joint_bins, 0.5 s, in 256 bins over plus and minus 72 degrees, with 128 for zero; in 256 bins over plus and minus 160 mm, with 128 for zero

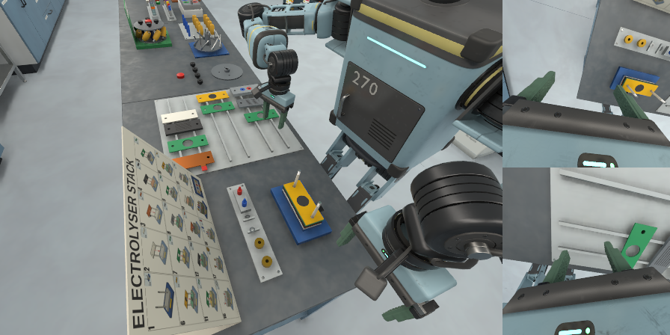R joints 85 55 -87 139 74 -89 68, 294 -206 91, 1 1 -100, 27 -96 -1, 65. L joints 120 57 -102 99 99 -91 33, 474 336 226, 0 0 -100, -13 -99 0, 110. Torso joints 495. Base. Camera 713 333 619, -35 -54 -76, -88 48 6

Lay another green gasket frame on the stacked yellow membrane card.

117 160 128 132 119 141 136 151 128 128 128 128 128 128 128 255 128 128 128 128
